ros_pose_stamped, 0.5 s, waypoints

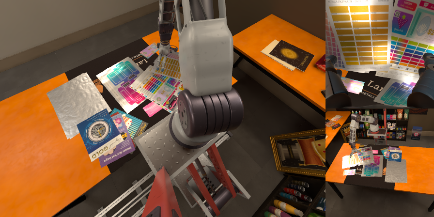R 713 -241 110, 0 0 -100, -57 82 0, 126, tips 18 -97 131, 18 98 132, -18 98 132, -18 -98 132. Base. Camera 190 155 725, 32 -23 -92, -59 -81 0
pose: {position: {x: 0.7130, y: -0.2406, z: 0.1096}, orientation: {x: -0.296, y: 0.955, z: -0.001, w: 0.001}}
gripper: {position: 0.1261}
thumb: {thumb_x: 0.0184, thumb_y: -0.0969, thumb_z: 0.1308}
index: {index_x: 0.0184, index_y: 0.0977, index_z: 0.1318}
middle: {middle_x: -0.0184, middle_y: 0.0977, middle_z: 0.1318}
ring: {ring_x: -0.0184, ring_y: -0.0977, ring_z: 0.1317}
base: {forward: 0.0000, left: 0.0000, turn_left: 0.000}

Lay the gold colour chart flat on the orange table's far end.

pose: {position: {x: 0.7127, y: -0.2405, z: 0.1098}, orientation: {x: -0.296, y: 0.955, z: -0.001, w: 0.001}}
index: {index_x: 0.0184, index_y: 0.0982, index_z: 0.1313}
middle: {middle_x: -0.0184, middle_y: 0.0982, middle_z: 0.1313}
ring: {ring_x: -0.0184, ring_y: -0.0982, ring_z: 0.1313}
base: {forward: 0.0000, left: -0.0619, turn_left: 0.000}
